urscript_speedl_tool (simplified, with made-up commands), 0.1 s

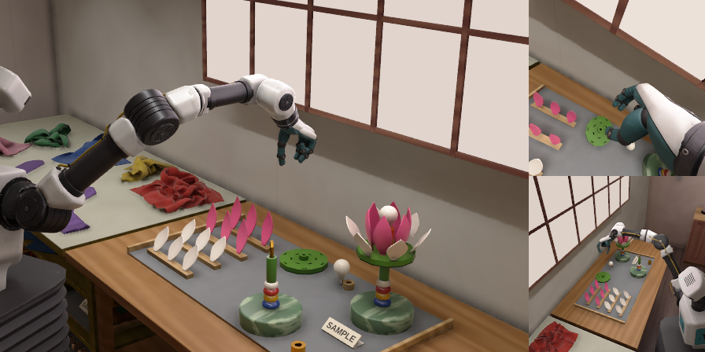R 75 605 1868, -14 98 16, 76 1 65, 42, tips 15 18 124, 23 76 125, 6 75 125, -10 40 66, -21 39 60. Base. Camera 915, 0 33 94, 100 -1 0

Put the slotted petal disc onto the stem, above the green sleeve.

speedl(in_tool([-0.041, 0.027, 0.137, -0.03, -0.15, 0.30]), a=5)
rq_move(142)
set_thumb([0.000, 0.000, 0.000])
set_index([0.000, 0.000, 0.000])
set_middle([0.000, 0.000, 0.000])
set_ring([0.000, 0.000, 0.000])
set_little([0.000, 0.000, 0.000])
set_base([0.000, 0.000, 0.00])
